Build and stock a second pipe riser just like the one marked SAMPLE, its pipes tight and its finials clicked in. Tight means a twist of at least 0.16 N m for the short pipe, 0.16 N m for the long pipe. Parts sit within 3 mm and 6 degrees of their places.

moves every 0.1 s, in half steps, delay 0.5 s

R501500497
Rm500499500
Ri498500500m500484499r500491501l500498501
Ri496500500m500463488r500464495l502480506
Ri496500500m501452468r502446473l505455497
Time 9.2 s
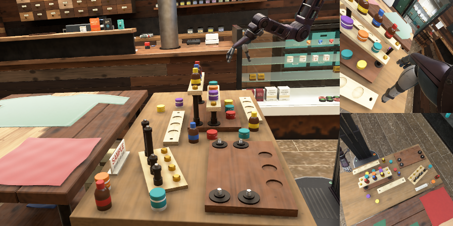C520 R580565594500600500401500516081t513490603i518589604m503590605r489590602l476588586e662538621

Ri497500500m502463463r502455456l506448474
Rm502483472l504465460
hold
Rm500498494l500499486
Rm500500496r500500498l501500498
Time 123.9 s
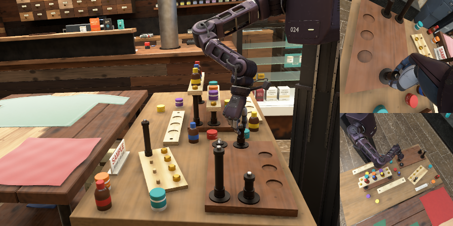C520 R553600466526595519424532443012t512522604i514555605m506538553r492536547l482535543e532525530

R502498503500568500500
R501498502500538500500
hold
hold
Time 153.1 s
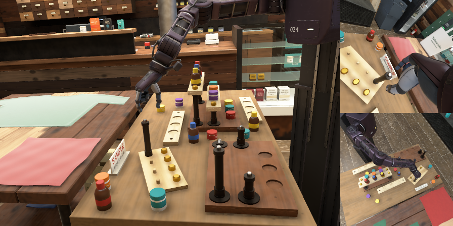C520 R475576466502600501408503461031t513509604i513569605m506537562r492534555l482533550e528504528

hold
R505512497498500501500t500506500i500495500
R507524496
R505524497499498503500i500495500
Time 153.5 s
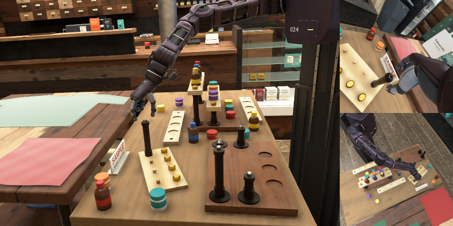C520 R472582465501600501409501458031t513509604i513569605m506537562r492534555l482533550e529510526

R503518498t500504500i500495500
R503510501t500504500i500496500
Ri500496500
Rt500503500i500496500
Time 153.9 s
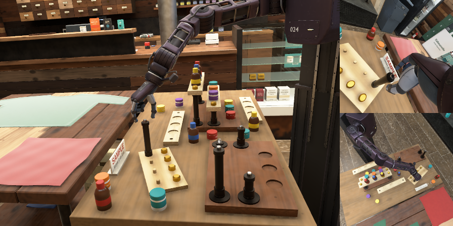C520 R472584465501600500409501458028t513512604i513567605m506537562r492534555l482533550e529511526

Rt500503500i500496500
R503498498t500503500i500496500
Rt500503500i500496500
Rt500503500i500496500
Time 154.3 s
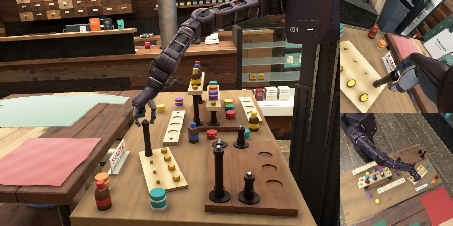C520 R472588465500600500410500457020t513517604i513562605m506537562r492534555l482533550e530514524

Rt499500500i500499500
Rt501513497i502487496m500500499r500500499l500500499
R503488501t502525491i504475490m500500497r500500497l500500498e497486499
R504468500t504533485i506468484
R509450499500496500500t504532486m500500497l500500498
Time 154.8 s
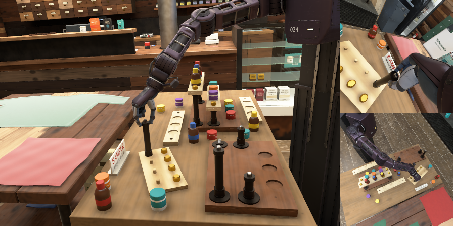C520 R472588465500600500410500457014t513520604i513557605m506537562r492534555l482533550e530514524

R518444503500486500500t505532486i502468484m500500497r500500498l500500498
R528448504500476500500t506531486r500500498
R537456503500470500500t506532485i505469484m500500497r500500498l501500498
R543466501500464500500r500500498
R543474501500462500500
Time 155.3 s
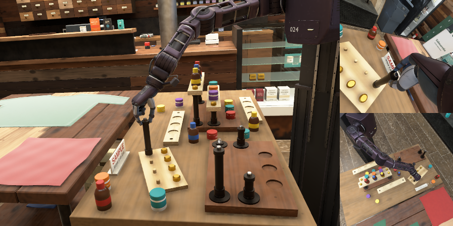C520 R472585465500600500410500457011t512523604i517555605m506537560r492534553l482533548e529511525

R545478500499462498500m500500498r500500498l500500498
R546482502501462497500
R546484502502460499500
R546486502500460500500t506532486m500501498r500501499l500501499
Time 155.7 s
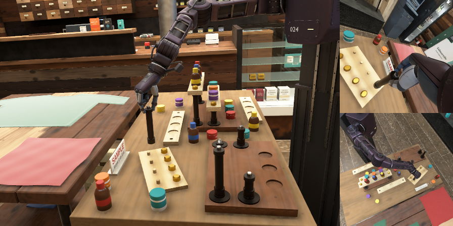C520 R477575465499600500417499444011t512523604i513555605m506537557r492534551l482533546e527504533

R546488502499460498500
R546488502499462498500
R544490503500462500500
R545490500500460500500t504532485r499501499l500501500
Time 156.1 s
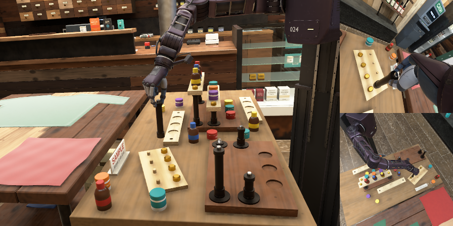C520 R485572466500600499432499426011t512523604i514555605m506537554r492534549l482533544e526500540

R546492502500460500500e500504514
R546492502500460500500e500504512
R544492503500462500500e501508513
R546492502500460500500
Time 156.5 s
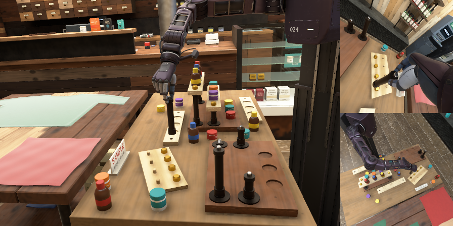C520 R495569467500600499459500409011t514523604i514555605m506538552r492535548l482534543e526500546

R546494502500460500500
R545494500500460500500
R545496500502462499500
R546496502502462499500
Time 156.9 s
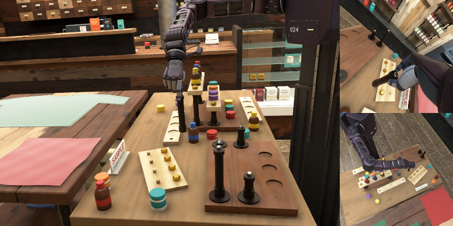C520 R502568467500600499483499401011t514523604i513555605m506538552r491536547l482535543e526501549

R546498502500462500500
R546498502500460500500
R546502502499460498500e499506487
R545504500500460500500e500504488
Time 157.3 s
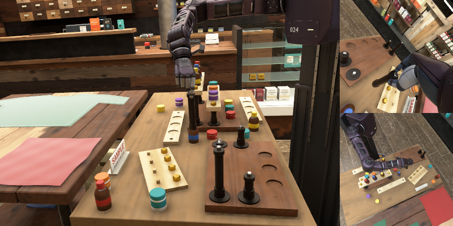C520 R512567468500600499515499401011t514523604i513555605m506538552r491536547l482535543e526504551

R545508500500462500500
R543512501500462500500
R539520502502466499500
R536528501502472499500
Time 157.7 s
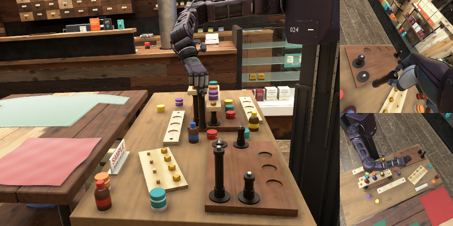C520 R521566468500600500541500409011t514523604i513555605m506538552r491536547l482535543e526506550

R526534500500480500500
R516538499500488500500
R507530500
hold
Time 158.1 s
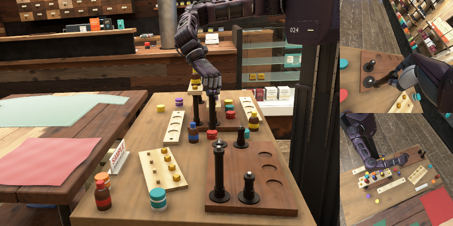C520 R529568469501600500563499422011t515523604i513555605m506538552r491536547l482535543e526508547

hold
R504498500
hold
Rt502532486
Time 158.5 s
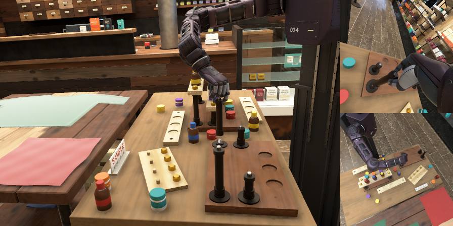C520 R535576469501600500576499435011t515523604i513555605m506538552r491536547l482535543e527513544

R503500501499500503500
R503502501
R502506499
R502508499
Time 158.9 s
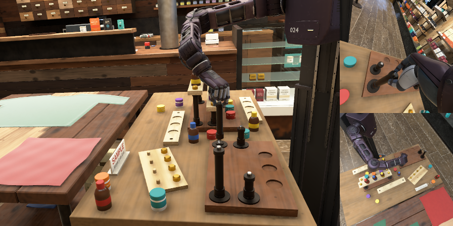C520 R535578469501600500577499436011t515523604i513555605m506538552r491536547l482535543e527514544

R503508498
R504508500
R504508500
R503508501
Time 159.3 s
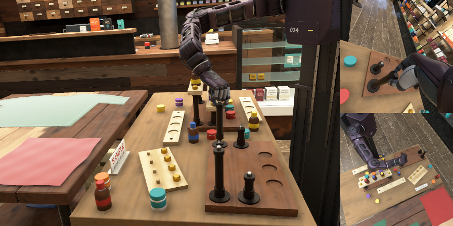C520 R535578469500600500577500436011t513523604i513555605m506538552r491536547l482535543e527514544

R504504500500498500500
R504498500500500500500
hold
hold
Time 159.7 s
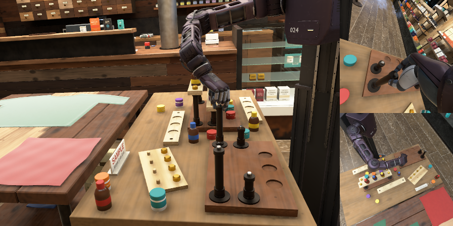C520 R535580469500600500576500436011t513523604i513555605m506538552r491536547l482535543e527516544

hold
hold
Rt505532485
Rt505530487i505471486r500501499
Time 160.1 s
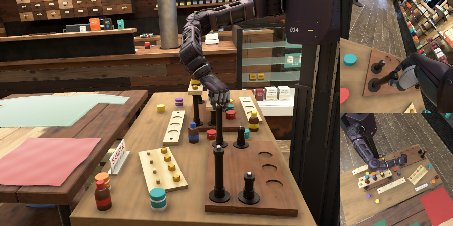C520 R535581469500600499577500436011t513522604i513555605m506538552r491536547l482535543e527516543

R504498500500514500500t504527490i504474489
R503498501500532500500t504524491i504477490
R503500501501558502500t503522492i503479492
R503500501501578502500t503520493i504480493
R501498502498584501500t503519494i504481493
R503500501497576499500i503482493e500480526
R506500501499574498500t503517495i502482494e507522526
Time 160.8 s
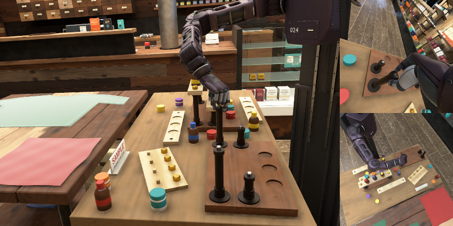C520 R535581469500600500574500433012t513522604i513555605m506538552r491536547l482535543e527516544

R506500501500582500500
R503500501501590502500i502483494
R503498501498596501500t505516495
R503498501498596501500
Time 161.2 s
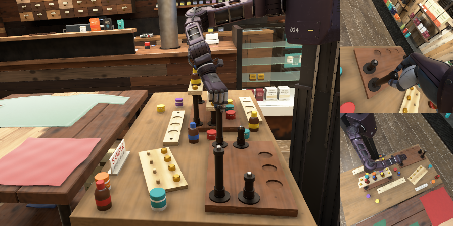C520 R535581469499600501541501409012t513522604i513556605m506538552r491536547l482535543e527511551

R502500499499596503500e506536456
R503500498499590503500e497506434
R507498496500576500500e482446414
R506500499500562500500e480392395
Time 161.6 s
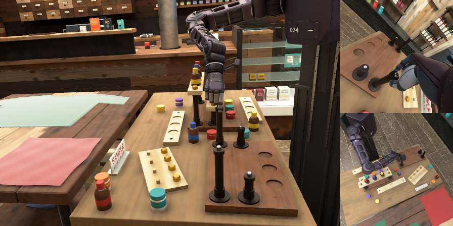C520 R535581469500600501486501401012t511523604i514556605m506538552r491536547l482535543e529518555

R503498501501558502500e490376389
R501498502502556503500e507402397
R502498499503548501500e514432416
R502498499503528501500
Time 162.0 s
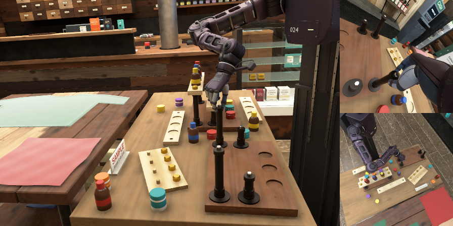C520 R535581469500600500422500437012t514523604i512556605m506538552r491536547l482535543e530525547

hold
R500498500500502500500t502515496
R502498499
Rt501515496i503483495
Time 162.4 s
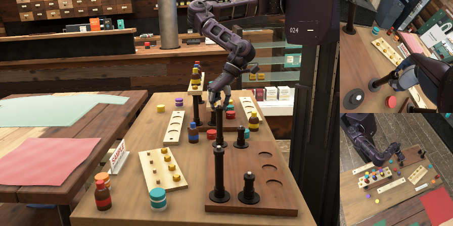C520 R535581469500600499405500470012t513523604i512556605m506538552r491536547l482535543e528505527

R503500498500496500500t500508498i501492498e503490493
R502500499502490499500t500500499i500501500e501480497
R502500499501474494500t500498500i500503500
R502500499504452491500t500496500i500504500e493478530
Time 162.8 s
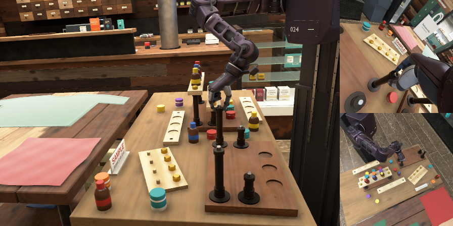C520 R535581470500600500401500486012t514523604i512556605m506538552r491536547l482535543e529500522

R502502499506428487500i500504500e486488558
R501502497508412483500e485514578
R501502497511404484500t500498500m500499504r500499503l500498502e487516574
R502502496515398486500t499498500m500499505l500499502e496500543
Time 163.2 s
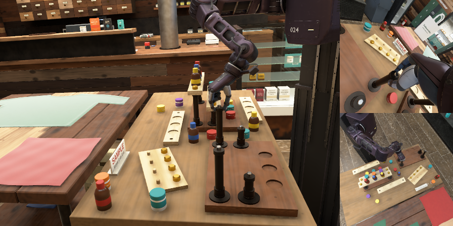C520 R535581469500600500401500483013t514522604i512557605m506538552r491536547l482535543e530499521

R504502495517400489500r500498506l501498505e500486507
R505502492516406492500m499500505r500500504l500500503
R505498492514412496500m499500505l500500502e506472468
R505500497513412499500r500500502l500500501e502512487
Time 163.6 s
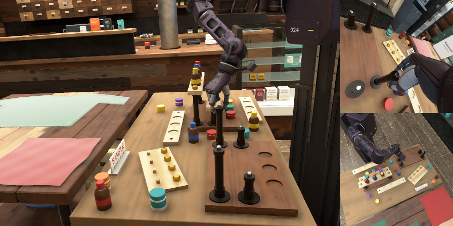C520 R535582469508599507420510441019t514518604i512561605m506538552r491536547l482535543e527497532

R504498500510408501500m500500503l500500501e497542507
R507500503507402500500
R507500503503400501500r500500501l500500501
R507500500500398500500
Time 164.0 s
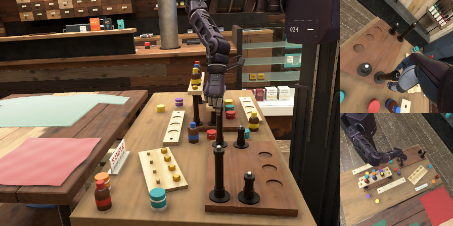C520 R535582469505597524478525406020t513516604i512562605m506537557r491535552l482533547e527495534

R506500501500398500500
R505500504500398500500r500499501l501500501e505514478
R503500505500398500500
R503500505501398502500e507500470
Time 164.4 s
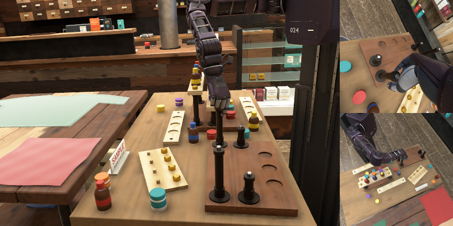C520 R535582469487595529539532413021t513516604i512562605m505537562r491535554l482534548e527500533

R502500503501398502500l500499501
R501498502500400500500e508490464
R501500502500398500500e509478466
R499498503500398500500e511468460
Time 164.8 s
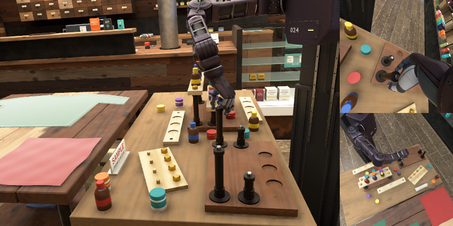C520 R535582469472595513587531461021t513516604i512562605m505537562r492534555l482533549e527505530

R499498503501404502500e511472468
R499498503501422502500
R501500502500444500500
R502498499500470500500
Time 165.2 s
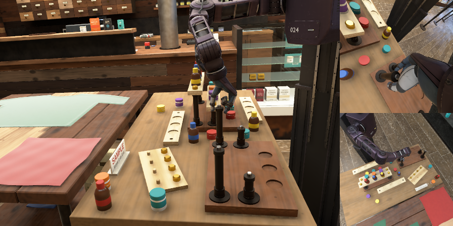C520 R535582470470595491591531528021t513516604i512562605m505537562r492534555l482533550e529505523

hold
hold
hold
R502498499500502500500t499504500i500495500
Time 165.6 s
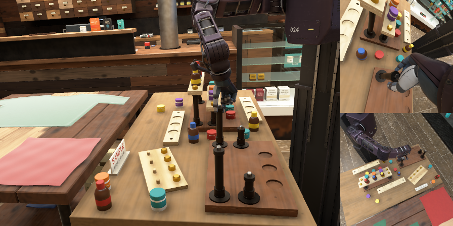C520 R535582470481595475558531575021t513516604i512562605m505537562r492534555l482532550e531500517

R502498499500504500500
R502500499500508500500
R504500500501512502500t500503500i500495500
R504500500501528502500t500503500i500495500e499496498
R506498499500548500500t500498500
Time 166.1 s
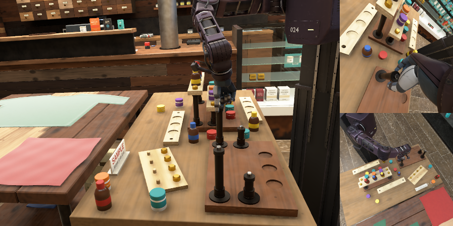C520 R535582470486595472543531585021t513516604i512562605m505537562r492534555l482532550e531500517

R505498497498576501500t501503500
R505500497498600501500t502510498i502490497m500500498r500500498l500501498e491504520
R504500495500612500500t502517496i503484495m500500497l501500498
R504500495500614500500t502517495i503483494r500500497e491494527
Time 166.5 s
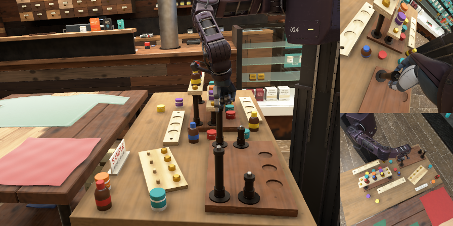C520 R535582470484595473547531583015t512520604i512558605m505537562r492534555l482532550e531501517

R503498493498614501500t502518495i502482494m500500497l501501498
R501498494498614501500t503517495r500500498l501500498
R500498496500616500500m500500497r500500498
R500498496500616500500i503483494r500500498l500500498e493488535
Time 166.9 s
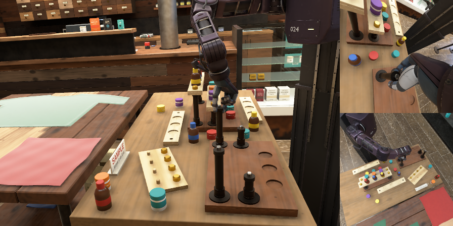C520 R535582470472595484581532549013t512520604i513555606m505537562r492534555l482533550e530501519

R500500496498614501500e494490532
R498498497498614501500m500500498r500500498l500500498e496486524
R497500499500612500500e498486515
R497500499500612500500m500500498r500501498l500501498e497506521
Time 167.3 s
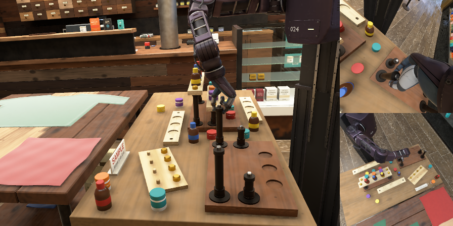C520 R535583469469595509591532474012t511521604i513554605m505537558r492534552l483533547e528500525

R498500501501612502500
R497500502501614502500t504517495m500501498
R498500501501616502500
R499500503501616502500r500501499l500501499
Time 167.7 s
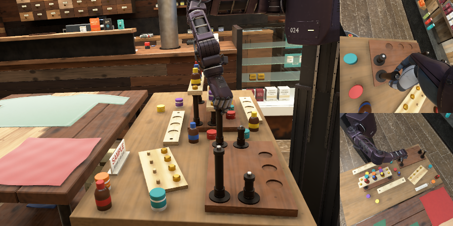C520 R535582469486595528543532415011t512522604i513554605m505537556r492534550l482533545e527497531

R500500504501614502500
R500500504501616502500e503512475
R503500505501616502500e505502466
R503500505502616499500e508490455
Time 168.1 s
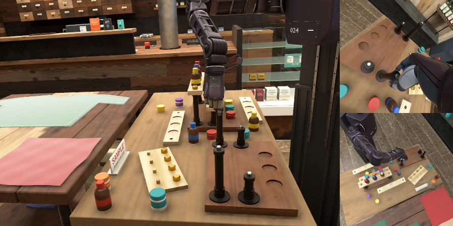C520 R535583469508595531478532408011t511522604i513555605m505537554r492534548l482534544e527498534

R503500505502614499500
R505500504503612501500
R507500503501594502500
R506498501500570500500
